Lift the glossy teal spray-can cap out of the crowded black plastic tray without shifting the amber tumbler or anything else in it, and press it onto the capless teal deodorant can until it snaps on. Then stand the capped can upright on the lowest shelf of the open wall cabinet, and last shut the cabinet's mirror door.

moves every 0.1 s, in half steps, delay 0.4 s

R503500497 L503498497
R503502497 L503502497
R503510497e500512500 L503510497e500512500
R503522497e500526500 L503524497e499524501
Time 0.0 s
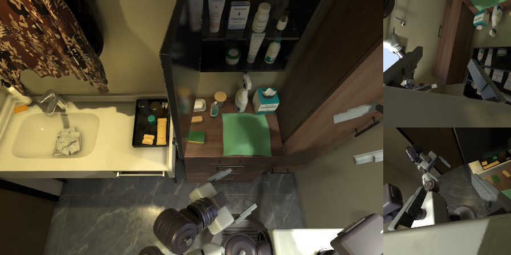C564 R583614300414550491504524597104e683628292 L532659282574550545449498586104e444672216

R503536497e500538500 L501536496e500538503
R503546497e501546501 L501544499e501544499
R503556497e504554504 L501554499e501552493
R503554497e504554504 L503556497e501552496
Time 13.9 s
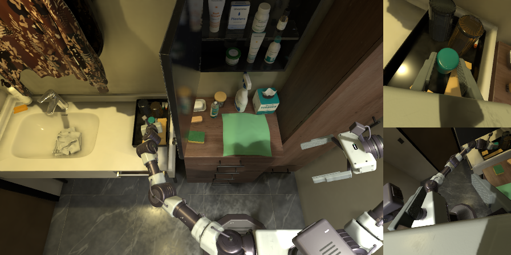C564 R582659299414550491504524597104e683673291 L438791408484561578598500520043e463753292

L613470532
L613466529
L610462526501496499500
L610458524
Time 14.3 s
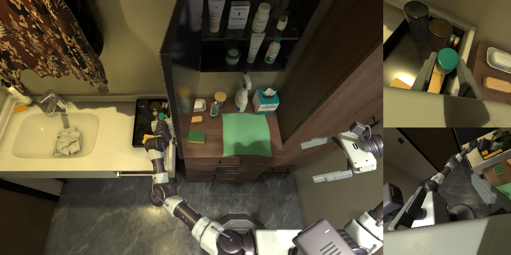C564 R583659300414550491504525597104e684673291 L456784413486561578598501518043e465753295

L611456519500496500500
L607450515
L608448511
L606446510e564472546
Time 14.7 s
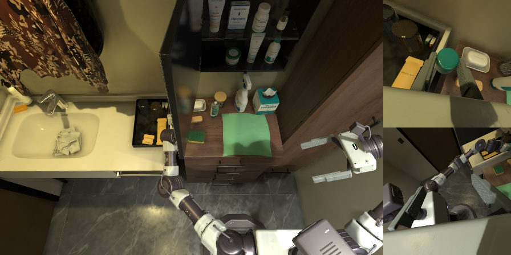C564 R583659300414550491504525597104e683673291 L478777419486560579598500517043e474754303

L608450508500502500500
L611458508499508499500
L611472508499512499500
L595484507499512499500
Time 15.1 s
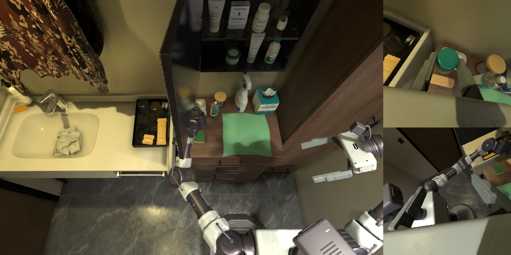C564 R583659300414550491504525597104e683673291 L500768423485560578598500519043e487752313

L574490503499510501500
L544494500500508500500
hold
hold
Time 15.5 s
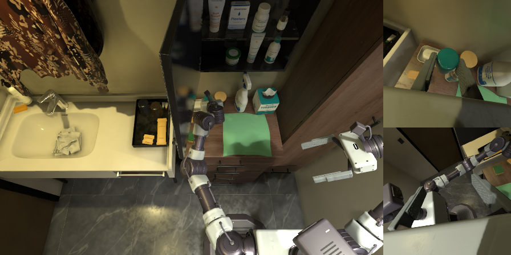C564 R583659300414550491504525597104e683673291 L522760426488561579599500515043e500747321

hold
hold
hold
hold
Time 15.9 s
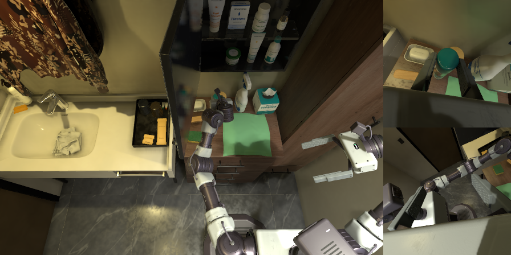C564 R583659300414550491504525597104e683673291 L533759427493561579600500509043e506746323

L497498497
L496500499
hold
hold
hold
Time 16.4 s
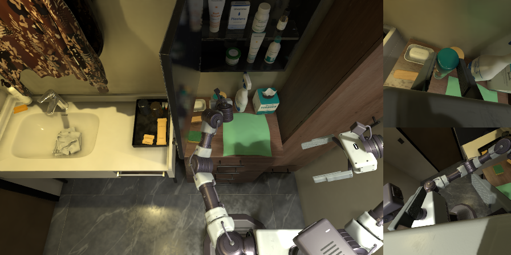C564 R583659300414550491504525597104e683673291 L533759427493561579600500509043e506746323

L501518493
L502536489499500501500
L501548490
L500544494
L500536497
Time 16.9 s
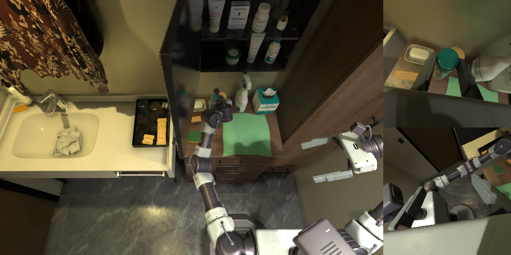C564 R583659300414550491504525597104e683673291 L532759427493561579600500509043e505746323

L500524497
L501518496
L500516494
L498518496499500499500
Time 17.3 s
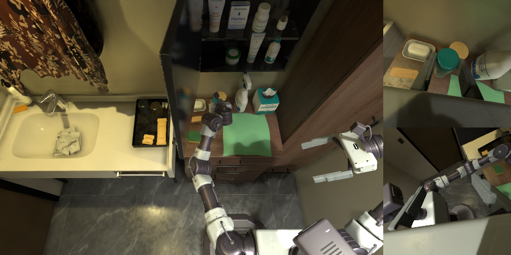C564 R583659300414550491504525597104e683673291 L532767426492561578600501509044e504751321

hold
hold
L501516499
hold
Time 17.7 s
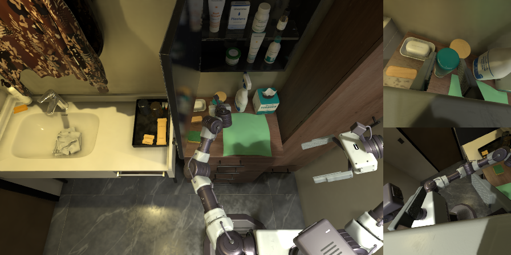C564 R583659299414550491504524597104e683673291 L533771426492560579600500509045e502753320

L500512497e503494503
L500502497
L500494497
L500486497
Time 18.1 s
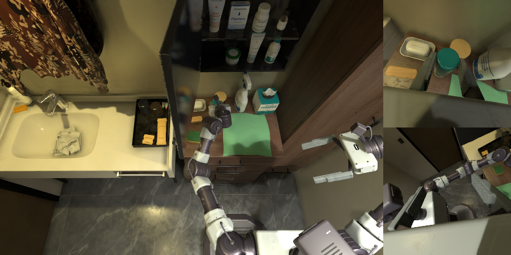C564 R583659299414550491504524597104e683673291 L532771426492560579600500509046e502754320

L500482497
L501484496
hold
hold
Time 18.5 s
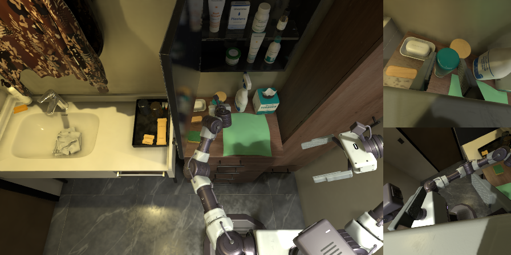C564 R583659300414550491504525597104e683673291 L532771426493561579600500509046e502753320

hold
L500506497
L498514496500500500520
L498512496
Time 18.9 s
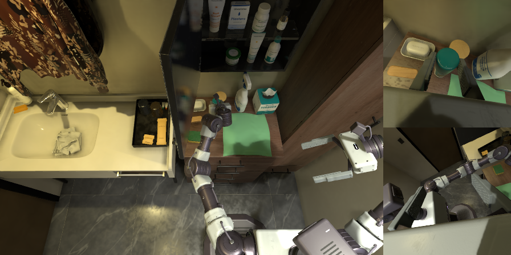C564 R583659299414550491504525597104e683673291 L533769426493562578600500509046e503751321

hold
hold
L500500497
hold
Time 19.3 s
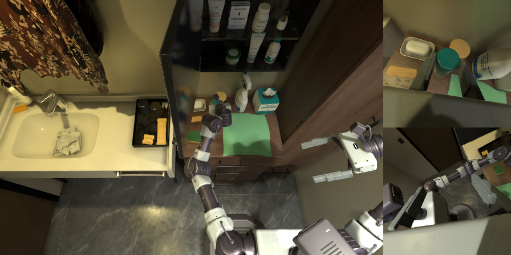C564 R583659300414550491504525597104e683673291 L533771426493562578600500509047e503752320

L499500499501500501500
L499508501511500502500
L499520507523500502500
L499532510531500502500
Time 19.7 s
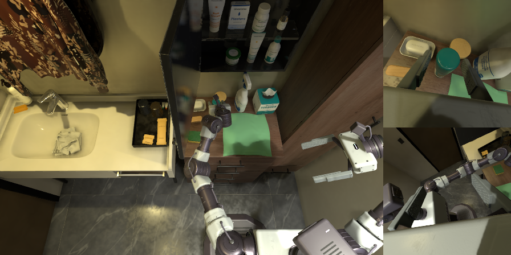C564 R583659300414550491504525597104e683673291 L532771426493562578600500509066e503752320

L499534510537500502500
L500536508538500503500
L499534507538502503500
L497526506533502503500
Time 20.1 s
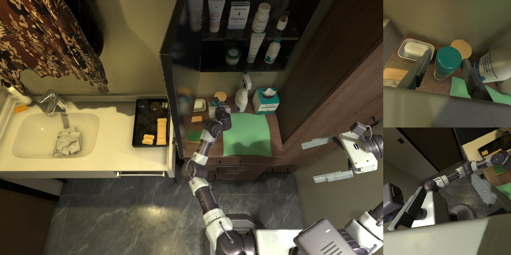C564 R583659300414550491504525597104e683673291 L532774427492554584600501510066e499755318

L497518503526500502500
hold
L501500499506500500500
hold
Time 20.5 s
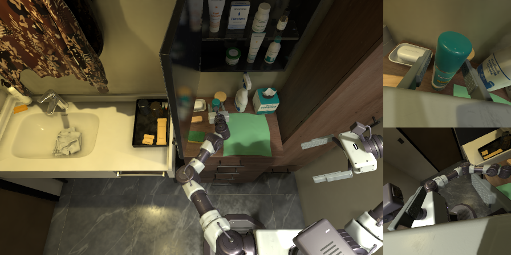C564 R583659300414550491504525597104e683673291 L532782430491531595600500509066e492760313

L499498499501500501460
L500498497501500501460
L500498497500500500460
L500498497500500500460
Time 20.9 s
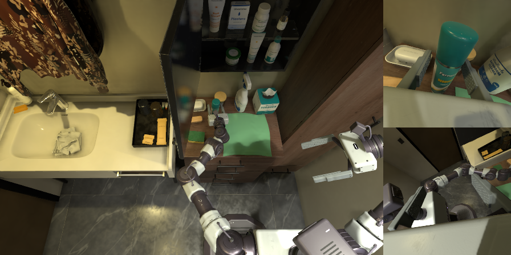C564 R583659300414550491504525597104e683673291 L532784430491523597600500509066e493762312

L499498499500500500460
L499496499500500500490
L500496497500500500490e502494504
L500496497500500500490
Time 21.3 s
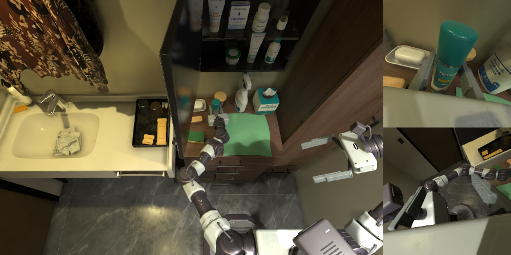C564 R583659300414550491504525597104e683673291 L532784430491523597600500509048e493762312

hold
L500498497
hold
hold
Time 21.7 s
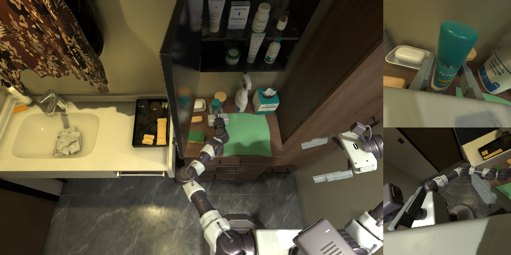C564 R583659300414550491504525597104e683673291 L532784430491523597600501509047e492762312

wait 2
L499464501
L499430504503500500500
L506402500504494498500
L519398488503488500500e515464522
L531392479503482500500e526460528
L536386473504480501500e535456533
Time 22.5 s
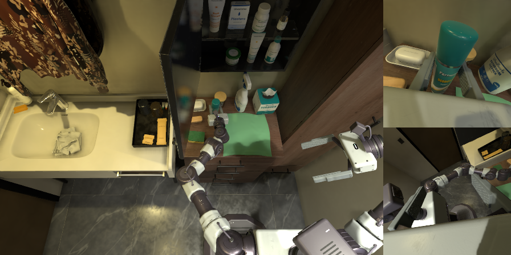C564 R583659300414550491504525597104e683673291 L532782430491523597600501509047e492761312

L537388469503480500500
L534388469501484501500
L533388471500488500500
L530386474500490500500
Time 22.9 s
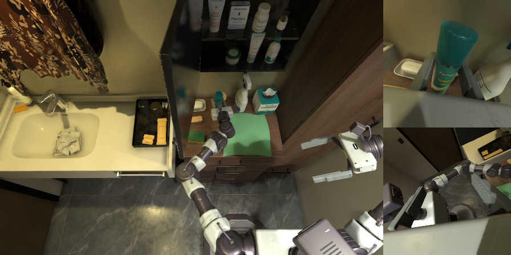C564 R583659300414550491504525597104e683673291 L535762429484521596599500516047e493754316

L533384476499496499500
L532384481
L531384482499506499500
L528384485500510500500
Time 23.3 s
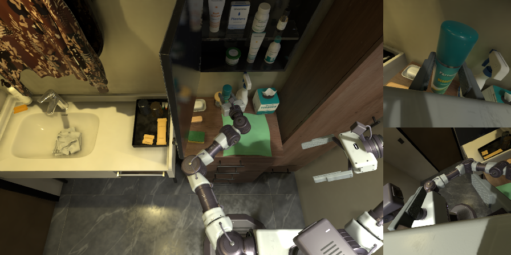C564 R583659300414550491504525597104e683673291 L542740423473520594596500527047e500746321

L527384489500514500500
L525388494500516500500
L521410495500514500500
L515432495501510499500
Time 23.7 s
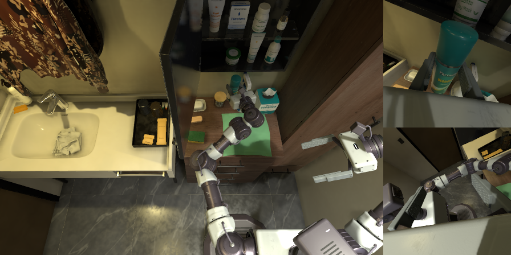C564 R583659300414550491504525597104e683673291 L548717420473522594596500528047e511740326

L507464496
hold
hold
L497498497
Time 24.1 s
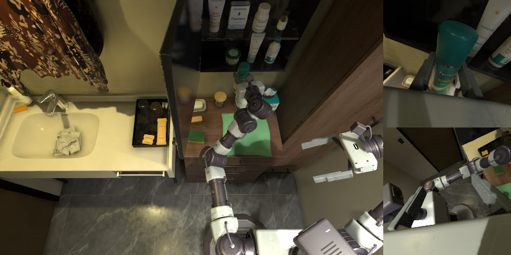C564 R583659300414550491504525597104e683673291 L554695419483523596598500518047e521734328

hold
hold
hold
L496498496
